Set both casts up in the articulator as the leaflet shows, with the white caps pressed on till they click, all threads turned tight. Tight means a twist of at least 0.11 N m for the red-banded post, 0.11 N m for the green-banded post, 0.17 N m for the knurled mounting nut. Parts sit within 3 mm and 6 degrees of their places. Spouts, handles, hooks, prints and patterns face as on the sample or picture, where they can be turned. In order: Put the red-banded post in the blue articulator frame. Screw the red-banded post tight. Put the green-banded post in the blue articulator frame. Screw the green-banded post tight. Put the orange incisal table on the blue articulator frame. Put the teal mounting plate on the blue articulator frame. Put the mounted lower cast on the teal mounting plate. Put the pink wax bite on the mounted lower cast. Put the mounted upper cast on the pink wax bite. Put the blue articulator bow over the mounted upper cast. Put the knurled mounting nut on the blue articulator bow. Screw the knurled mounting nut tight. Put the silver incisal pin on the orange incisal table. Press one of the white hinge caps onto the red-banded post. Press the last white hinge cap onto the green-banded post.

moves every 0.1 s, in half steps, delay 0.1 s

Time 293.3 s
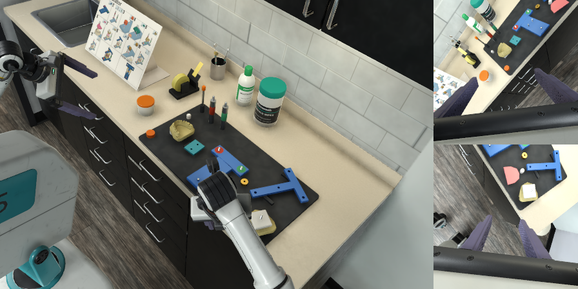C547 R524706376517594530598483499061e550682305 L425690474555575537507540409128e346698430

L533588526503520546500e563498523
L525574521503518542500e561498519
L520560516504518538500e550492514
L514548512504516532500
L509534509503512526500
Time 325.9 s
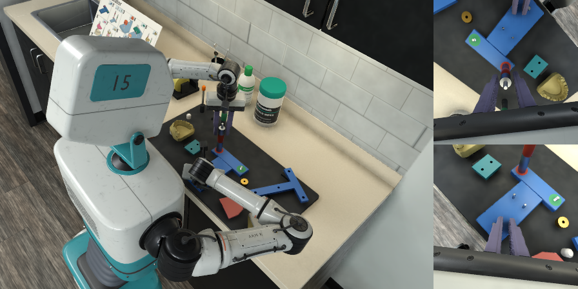C547 R514760455509583555599500484014e568709374 L526739492500600500401500485032e455687510

L500502500498394500500
L500502500498394500500
L500502502500396500500
L502500502500396502500
L502500502500396502500
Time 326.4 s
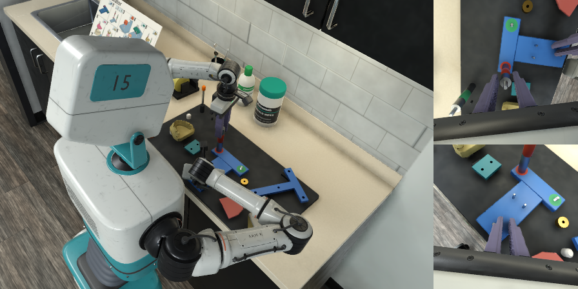C547 R514760455509583555599500484014e568709374 L526739492500600500457500410032e455687510

L500502502500396500500e500490500
L500502502500396500500
L500500502500394500500
L502500500500394500500
L500500500500396500500
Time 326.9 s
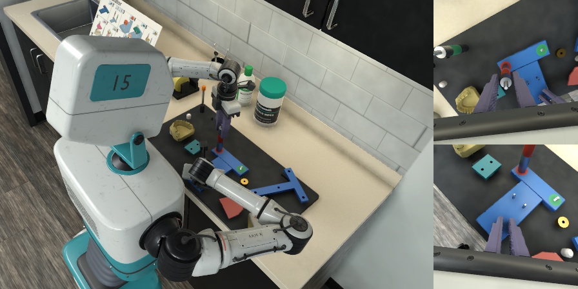C547 R514760455509583555599500484014e568709374 L526739492500600499552500414032e455686510

L500502502500396502500
L500502502500396502500
L502502502500396500500
L500500502500394500500
L500500502500394502500
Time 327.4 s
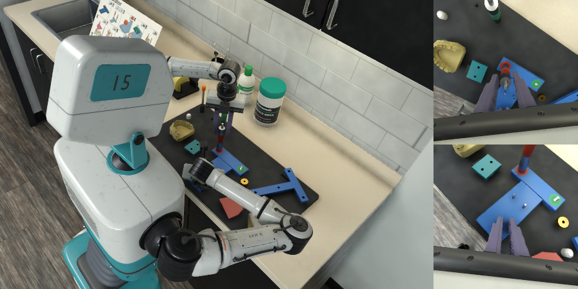C547 R514760455509583555599500484014e568709374 L526739492500600499600500495032e455685510

L502502502500396502500
L502502502500396500500
L500500502500402500500
L500500502500438500500
hold
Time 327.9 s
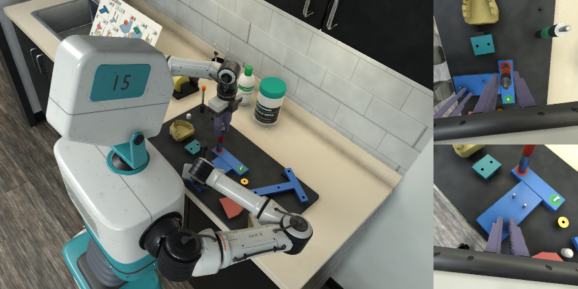C547 R514760455509583555599500484014e568709374 L526738492500600500564500577032e454684510

hold
L500502500500500500467
hold
hold
hold
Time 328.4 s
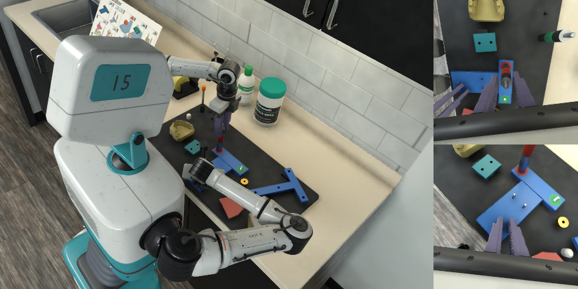C547 R514760455509583555599500484014e568709374 L526739492500600500561500579029e454684510

hold
hold
L500502502500508502500
L500502502500548502500
L500502502500588500500
L500502502500606500500
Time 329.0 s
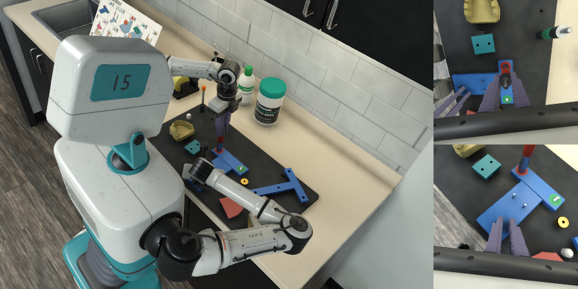C547 R514760455509583555599500484014e568709374 L526739492500600500566500575021e454684510

L500502502500610500500
L500502500500612500500
L500502500500612500500
L500502502500612500500
L500502502500612500500
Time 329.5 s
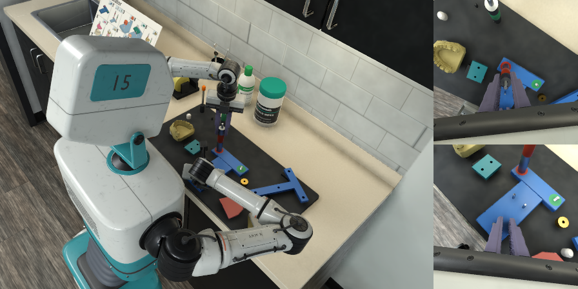C547 R514760455509583555599500484014e568709374 L526739492500600500599500485021e455686510

L500502502500612500500
L500502502500610500500
L500502502500610500500
L500502502500612500500
L500502502500612500500
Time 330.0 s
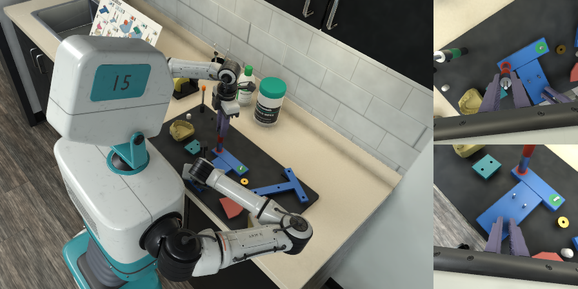C547 R514760455509583555599500484014e568709374 L526739492500600500527500404021e455687510

L500502502500612500500
L500502502498612500500
L500504502498612500500e500496500
L502504500500614500500
L500504500498614500500
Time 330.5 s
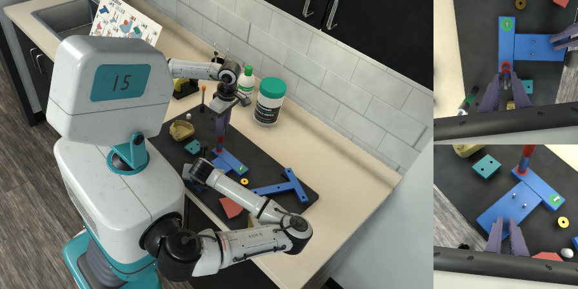C547 R514760455509583555599500484014e568709374 L526739492500600500431500427022e455687510

L500504500498616500500
L500504500498616500500
L502504500498616500500
L500504500500614500500
L500504500500616500500
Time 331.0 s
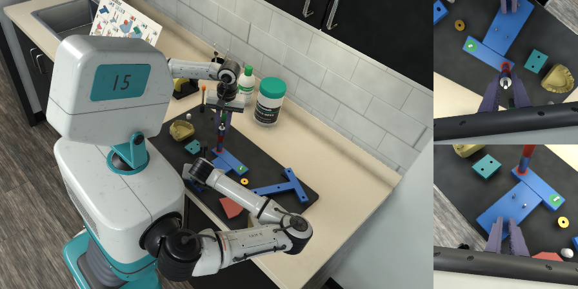C547 R514760455509583555599500484014e568709374 L526739492500600500403500523022e455687510

L500504500500616500500
L500504502500616500500
L502504502500606500500
L502502502500570500500
hold
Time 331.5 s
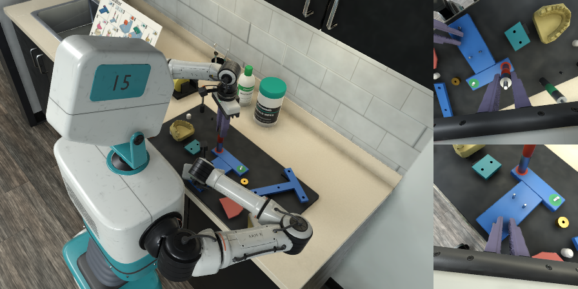C547 R514760455509583555599500484014e568709374 L526739492500600500461500592022e455688510

L500502500
hold
L500502500500504500511
hold
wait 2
L500502502
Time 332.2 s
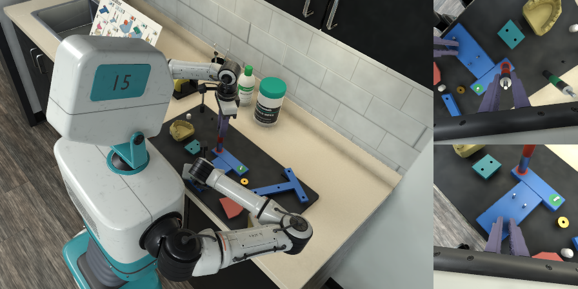C547 R514760455509583555599500484014e568709374 L526739492500600500479500598027e455688510

hold
hold
hold
L502482502500500500503
L502462502e502468496
L502452502498494500500e501452494
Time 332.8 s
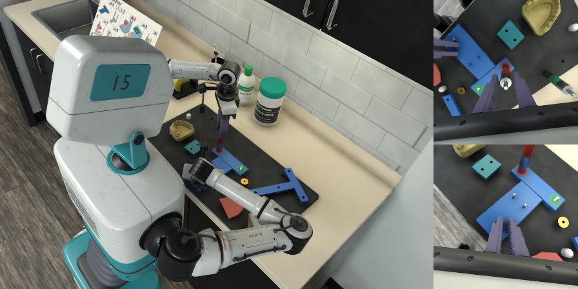C547 R514760455509583555599500484014e568709374 L526738492500600500481500598032e455687510

L500452504500484500500e499458494
L501454510500474500500e495462495
L502460514500468500500e497460492
L505468522500464500500e499466492
L505474528500464500503
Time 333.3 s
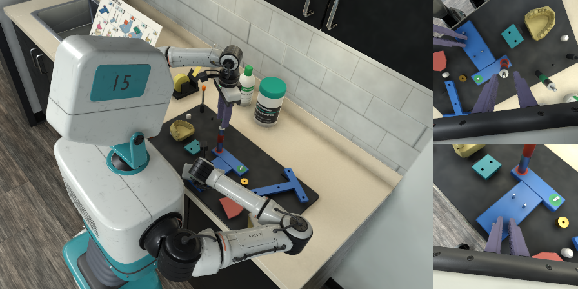C547 R514760455509583555599500484014e568709374 L526726493500600500467500594035e455676509

L506482532500464500500
L506488532500464500500
L506492534500462500500
L504496536500462500500
L504500536500464500500
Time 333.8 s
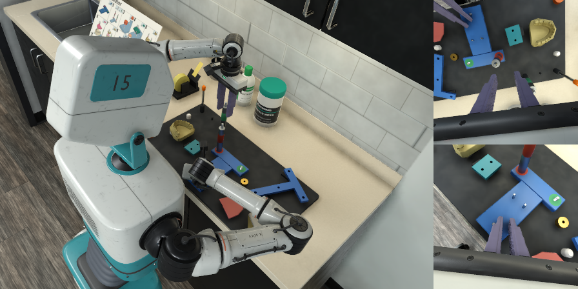C547 R514760455509583555599500484014e568709374 L527720502500600500434500575038e455672507

L504502534500464500500
L506504534500464500500
L506506534500464500500
L506508534502464500500
L506508534502464500500
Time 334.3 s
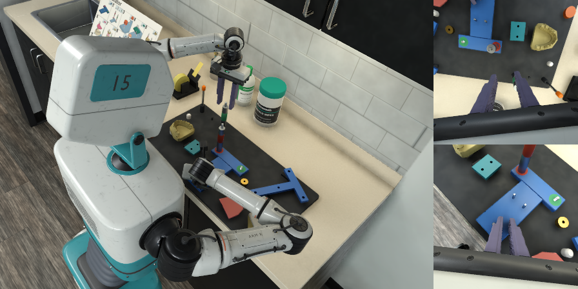C547 R514760455509583555599500484014e568709374 L528720510500600499412500548038e456672507

L504510534500464500500
L504512534500464500500
L506514536500464500500
L506516536500464500500
L506520536500464500500
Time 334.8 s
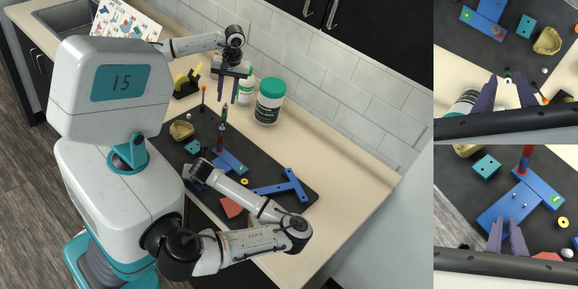C547 R514760455509583555599500484014e568709374 L529723519500600500401500515038e458674506

L506524534502466500500
L505524524502472500500
L502520514500482500500
L501512508500492500500
hold
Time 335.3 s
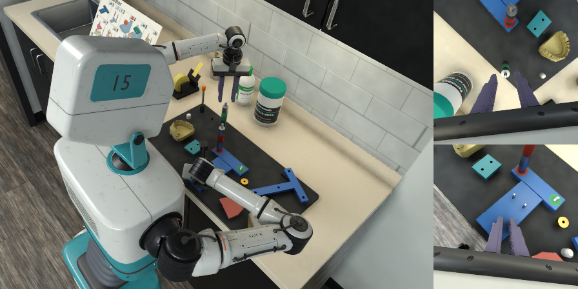C547 R514760455509583555599500484014e568709374 L530728526500600500401500488038e460676506

hold
L502520502
L502540502
L500554502
L500554502
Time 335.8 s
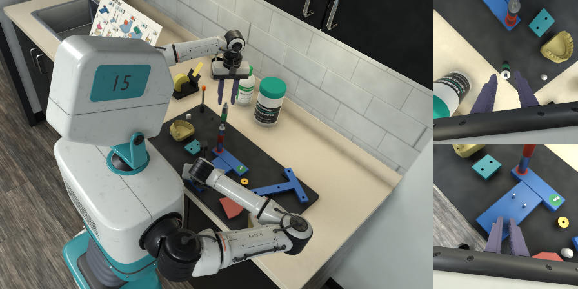C547 R514760455509583555599500484014e568709374 L530733527500600500401500487038e460678506

L500546500
L502532500
L500516502
L500506502
hold
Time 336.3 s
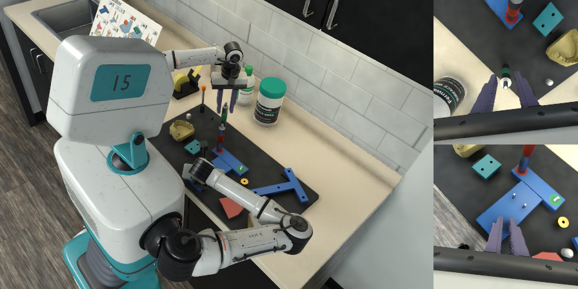C547 R514760455509583555599500484014e568709374 L530742526500600500401500487038e458683508

L502502502500498500461
hold
hold
hold
hold
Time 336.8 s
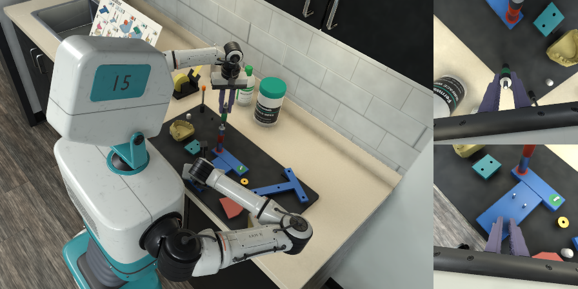C547 R514760455509583555599500484014e568709374 L530743527500600500401500486022e458683508

hold
L500498500
L500484500
L502466498
L511460471500488500500
L517462442500476500500
L522470427500470500500
